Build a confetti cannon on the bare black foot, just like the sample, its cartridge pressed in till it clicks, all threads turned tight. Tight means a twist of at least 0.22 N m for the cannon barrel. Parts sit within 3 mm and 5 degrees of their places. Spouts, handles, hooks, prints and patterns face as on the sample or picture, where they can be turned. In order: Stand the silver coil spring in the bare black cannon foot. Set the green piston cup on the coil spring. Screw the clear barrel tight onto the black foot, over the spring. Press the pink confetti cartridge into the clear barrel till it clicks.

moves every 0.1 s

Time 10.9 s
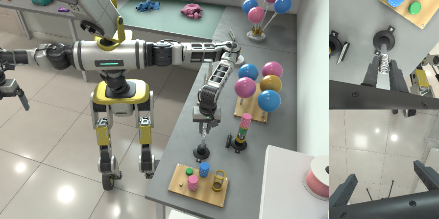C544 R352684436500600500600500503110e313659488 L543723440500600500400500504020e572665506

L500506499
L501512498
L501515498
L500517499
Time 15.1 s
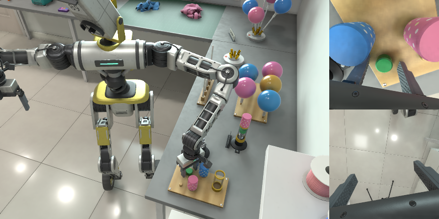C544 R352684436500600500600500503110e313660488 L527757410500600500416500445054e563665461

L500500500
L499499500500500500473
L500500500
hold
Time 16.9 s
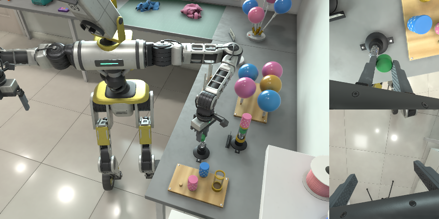C544 R352684436500600500600500503110e313659488 L541727436500600499428500430030e573663498

L511507520501497500500
L506505509
hold
hold
hold
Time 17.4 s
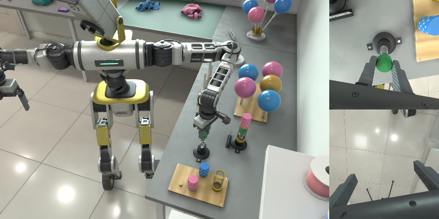C544 R352684436500600500600500503110e313659488 L543729439500600500429500429030e572665505

L499506500
L499512500
L500514501
L500512500
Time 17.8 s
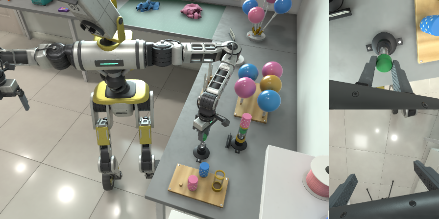C544 R352684436500600500600500503110e313659488 L543733440500600500429500429030e573665504

L500509500
L500507501500500500524
hold
L499501500
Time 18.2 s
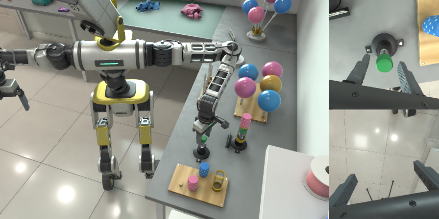C544 R352684436500600500600500503110e313659488 L543736440500600500429500429054e573665504

hold
hold
hold
L501489499500497500500
L501476497500494500503
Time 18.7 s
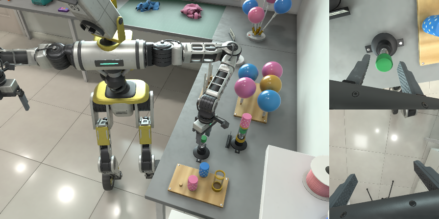C544 R352684436500600500600500503110e313659488 L543734439500600500431500428054e573665504

L503464490500490500500
L505458481500486500500
L508463467500484500500
L510473456500483500504
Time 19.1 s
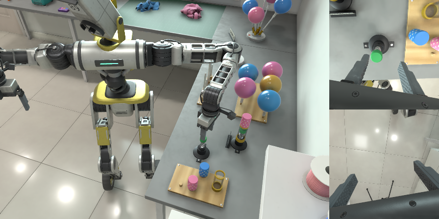C544 R352684436500600500600500503110e313659488 L545718431500600499445500416057e573663498

L512485449501483500500e496484455
L513494447500483500500e492482453
L513501447500484500500
L513507448499484499503
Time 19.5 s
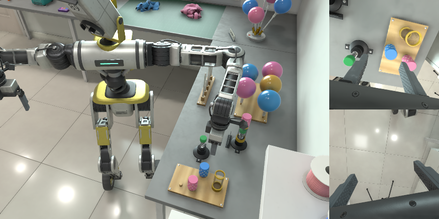C544 R352684436500600500600500503110e313659488 L549714412500600500465500406061e570656478

L512518453499484499500
L510526461499485500500
L507527476500488500500
L504523489500492499500
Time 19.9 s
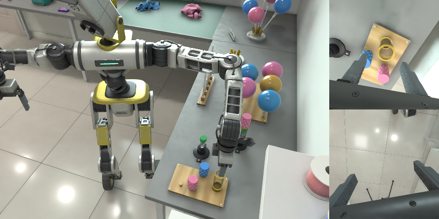C544 R352684436500600500600500503110e313659488 L554723393499600500489500401064e564656463

L502514498
L500505500499499500500
hold
hold
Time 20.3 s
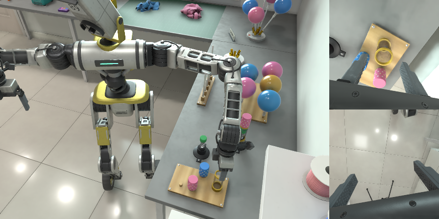C544 R352684436500600500600500503110e313659488 L554726392500600500492500400064e564657462

L500512501
L500523501
L500527501
L500523500
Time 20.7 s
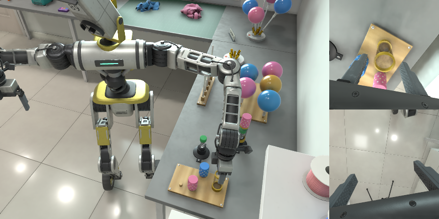C544 R352684436500600500600500503110e313659488 L554734392500600500492500400064e563660462

L501516500
L501509500
hold
hold
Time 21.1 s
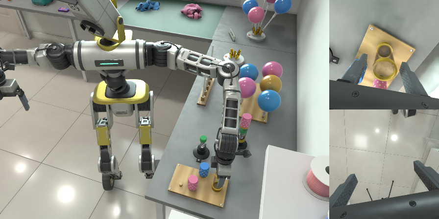C544 R352684436500600500600500503110e313659488 L554739392500600500492500400064e563661461

L500500500500500500470
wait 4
L500501500500500500493
L500501500500500500504
hold
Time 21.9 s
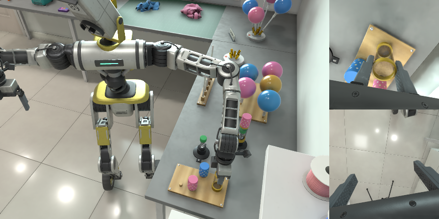C544 R352684436500600500600500503110e313659488 L554739392500600500492500400039e563661461

hold
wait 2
L500490500500498500500
L500477500500496500500
L499460502500492500500e504485509
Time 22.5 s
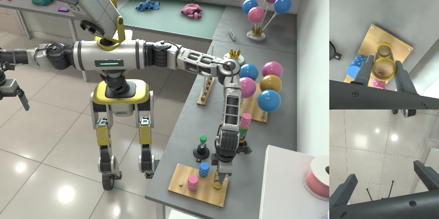C544 R352684436500600500600500503110e313659488 L554732393500600500496500400039e563660462

L498450506500487500500e505481512
L497447511500484500500
L496450518500484500500
L493455527500484500500
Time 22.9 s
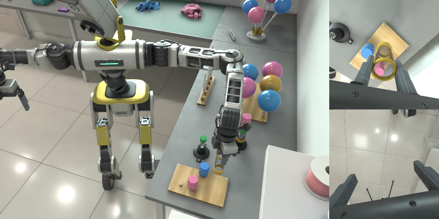C544 R352684436500600500600500503110e313659488 L553710399500600499519499402039e566653468

L491463537501484500500
L489476545501484500500
L488487550501484501500
L487497553501484501500
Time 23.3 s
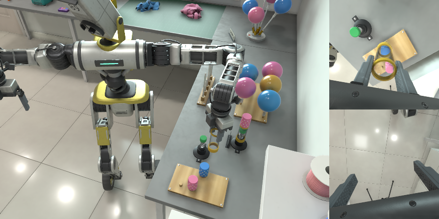C544 R352684436500600500600500503110e313659488 L548701418500600499542499409039e571655484

L487503553501484500500
L487511549500485500500
L489517543500486501500
L493519528501489501500
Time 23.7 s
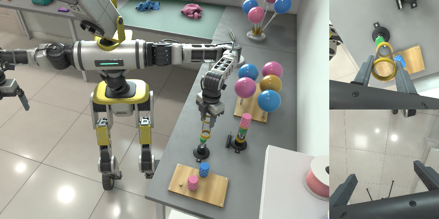C544 R352684436500600500600500503110e313659488 L544705436500600499558499419039e573664501

L496517514501493500500
L498511505501497500500
hold
hold
hold
